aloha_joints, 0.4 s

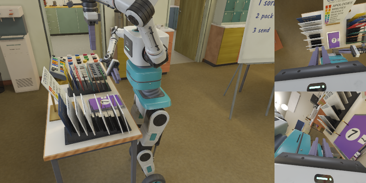R joints 61 81 -110 137 -24 28 -51, 198 -63 965, -8 96 -27, 40 -22 -89, 18. L joints 150 31 -111 94 -40 101 -118, 361 146 1267, 0 1 -100, 6 -100 -1, 14. Torso joints 398. Base. Camera 425 1107 1540, -26 -83 -49, -96 29 3
[2.611, 0.545, -1.935, 1.646, -0.704, 1.756, -2.066, 0.11, 1.057, 1.420, -1.912, 2.388, -0.410, 0.493, -0.893, 0.14, 0.398, 0.000, 0.000, 0.000]

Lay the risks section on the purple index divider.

[2.610, 0.547, -1.936, 1.647, -0.704, 1.755, -2.066, 0.11, 1.412, 1.138, -1.871, 2.311, -0.637, 0.549, -0.457, 0.14, 0.399, 0.000, 0.000, 0.000]
